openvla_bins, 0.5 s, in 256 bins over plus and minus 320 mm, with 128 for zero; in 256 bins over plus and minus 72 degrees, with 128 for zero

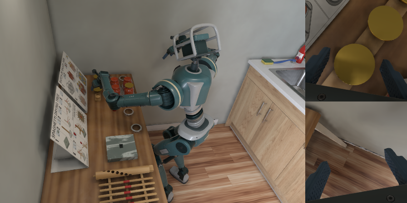R 124 -374 1854, -49 42 76, 66 -40 64, 88. L -424 -108 1740, -41 35 84, 79 -32 52, 81. Base. Camera 1082, 10 -78 -62

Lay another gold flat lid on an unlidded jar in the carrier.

128 128 128 128 128 128 203 128 128 128 128 128 128 137 128 128 128
